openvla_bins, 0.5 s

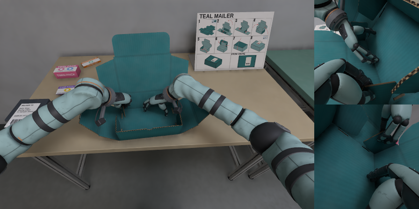R -6 34 656, -2 65 76, -96 -23 18, 81, tips 12 -7 103, 18 90 104, 6 90 105. L -140 7 606, -22 33 92, -88 34 -33, 0, tips 10 -33 103, 18 -42 104, 3 -44 104. Base. Head 0 42. Camera 527, 0 -66 -75

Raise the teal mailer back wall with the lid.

128 128 127 128 128 128 255 128 128 128 128 128 128 126 128 128 128 139 133 132 130 126 0 128 128 128 128 128 128 128 128 129 128 128 128 128 128
